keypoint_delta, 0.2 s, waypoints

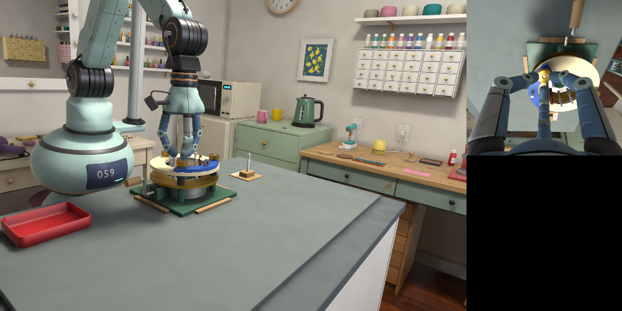R -105 187 724, 1 100 0, -38 1 93, 21, tips 0 -19 146, 16 9 146, -16 9 146. Base. Camera 334, 2 25 97, 100 -7 0

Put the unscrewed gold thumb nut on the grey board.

R500501500480500484520500516t500494500i506503500m493503500 B500500500
